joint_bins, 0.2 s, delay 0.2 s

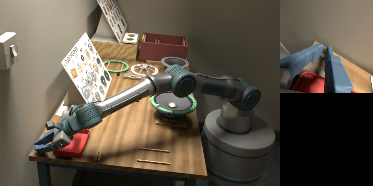R joints -53 65 43 -47 34 -134, 663 675 19, 72 29 -63, 52 -82 22, 11. Torso joints 15. Base. Camera -15 1319 762, 35 -80 -49, -90 -44 8

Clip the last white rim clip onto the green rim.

128 124 133 128 127 129 24 128 128 128 128
